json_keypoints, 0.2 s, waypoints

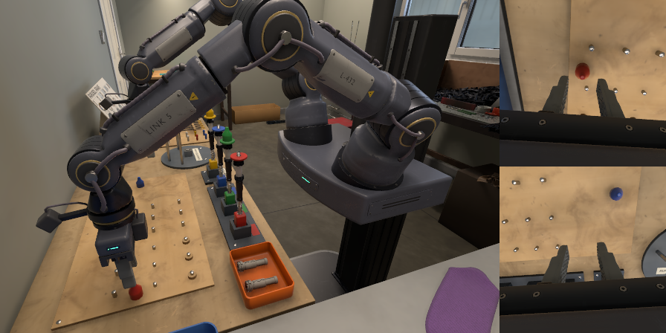R 567 -168 919, -1 0 -100, -1 -100 0, 38. L 624 198 832, 0 0 -100, -1 -100 0, 38. Base. Camera 531 612 1230, -29 -84 -45, -94 33 0
{"right": {"points": [567.7, -168.2, 1038.8, 567.1, -139.0, 918.9, 566.8, -196.7, 918.7]}, "left": {"points": [623.9, 197.8, 951.6, 623.7, 168.9, 831.6, 624.3, 226.7, 831.6]}, "base": [0.0, 0.0, 0.000]}

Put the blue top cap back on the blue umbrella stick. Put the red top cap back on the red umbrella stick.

{"right": {"points": [595.7, -208.6, 1015.0, 595.7, -179.7, 895.0, 595.4, -237.3, 895.0]}, "left": {"points": [624.1, 197.7, 951.5, 623.8, 168.9, 831.5, 624.4, 226.6, 831.5]}, "base": [0.1, 0.0, 0.000]}
